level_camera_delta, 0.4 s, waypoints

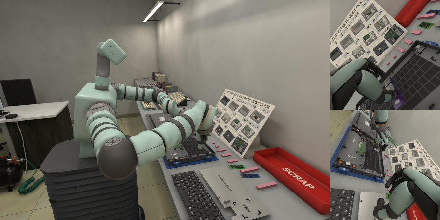R 134 372 625, 0 100 1, 37 -1 93, 18, tips 13 18 90, 14 60 92, 5 36 63. L 123 453 902, 6 100 3, -97 6 -25, 18, tips 13 -18 104, 13 -58 105, 5 -38 52. Base. Camera 534, -1 32 95, 100 3 0

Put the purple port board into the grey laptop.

R500500500t500500500i500500500m500500500 L519517395500500499485t501488498i501512497m500500500 B500500500
